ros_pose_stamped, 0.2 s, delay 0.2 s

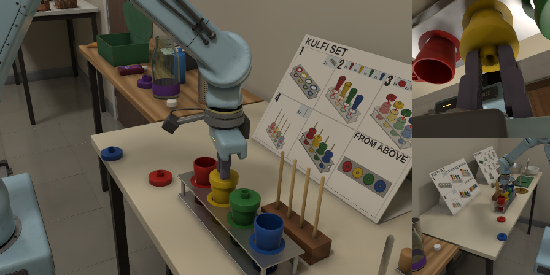R 488 -191 116, 0 -1 -100, -28 -96 1, 15. Camera 155 -761 496, 42 80 -44, 89 -46 1
pose: {position: {x: 0.4881, y: -0.1911, z: 0.1158}, orientation: {x: 0.990, y: -0.140, z: 0.001, w: 0.003}}
gripper: {position: 0.0149}

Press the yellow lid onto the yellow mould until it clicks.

pose: {position: {x: 0.4881, y: -0.1911, z: 0.1069}, orientation: {x: 0.990, y: -0.139, z: 0.001, w: 0.003}}
gripper: {position: 0.0103}
